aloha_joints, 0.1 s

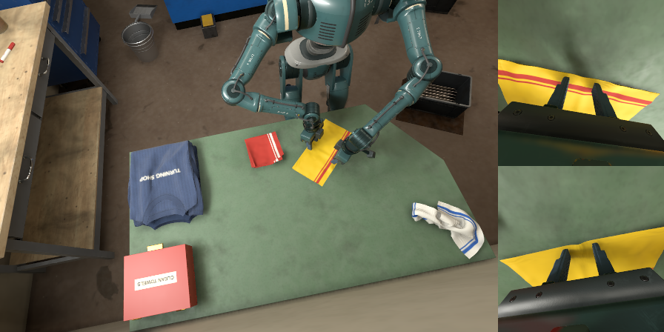R joints 62 45 -94 115 56 -68 31, 385 -133 815, 14 13 -98, -70 71 0, 41. L joints 76 1 -105 60 97 -68 -78, 473 -52 816, -14 -13 -98, 70 -71 0, 42. Torso joints 425. Base. Camera 870 -426 1843, -39 0 -92, 18 98 -8
[1.332, 0.011, -1.828, 1.040, 1.687, -1.188, -1.361, 0.38, 1.090, 0.791, -1.636, 2.005, 0.978, -1.186, 0.535, 0.37, 0.425, 0.000, 0.000, 0.000]

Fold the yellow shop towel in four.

[1.328, 0.009, -1.830, 1.035, 1.686, -1.187, -1.363, 0.38, 1.086, 0.792, -1.638, 2.003, 0.972, -1.182, 0.535, 0.40, 0.425, 0.000, 0.000, 0.000]
